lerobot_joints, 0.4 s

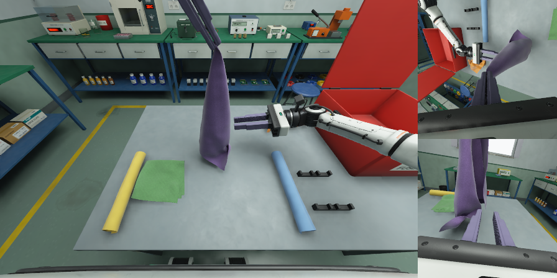R joints 70 48 -88 71 -13 58 -102, 555 -111 939, 10 97 -21, 99 -10 0, 28. L joints 118 26 -79 80 -62 81 -107, 494 -9 1223, 19 -54 -82, -11 82 -56, 2. Torso joints 333. Base. Head 0 48. Camera 149 0 1300, 67 0 -74, 0 -100 0
{"right_j1.pos": 70.3, "right_j2.pos": 48.3, "right_j3.pos": -88.3, "right_j4.pos": 71.0, "right_j5.pos": -12.8, "right_j6.pos": 58.3, "right_j7.pos": -102.1, "right_grip.pos": 22, "left_j1.pos": 118.4, "left_j2.pos": 25.5, "left_j3.pos": -79.4, "left_j4.pos": 79.5, "left_j5.pos": -61.9, "left_j6.pos": 81.2, "left_j7.pos": -107.4, "left_grip.pos": 1, "t1.pos": 332.9, "forward.pos": 0.0, "left.pos": 0.0, "turn_left.pos": 0.0, "pan.pos": -0.1, "tilt.pos": 48.1}

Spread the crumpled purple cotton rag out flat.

{"right_j1.pos": 66.7, "right_j2.pos": 46.4, "right_j3.pos": -85.5, "right_j4.pos": 71.1, "right_j5.pos": -9.7, "right_j6.pos": 57.0, "right_j7.pos": -105.3, "right_grip.pos": 22, "left_j1.pos": 118.4, "left_j2.pos": 25.5, "left_j3.pos": -79.4, "left_j4.pos": 79.6, "left_j5.pos": -61.9, "left_j6.pos": 81.2, "left_j7.pos": -107.4, "left_grip.pos": 0, "t1.pos": 332.9, "forward.pos": -0.1, "left.pos": 0.0, "turn_left.pos": 0.0, "pan.pos": -0.1, "tilt.pos": 48.1}
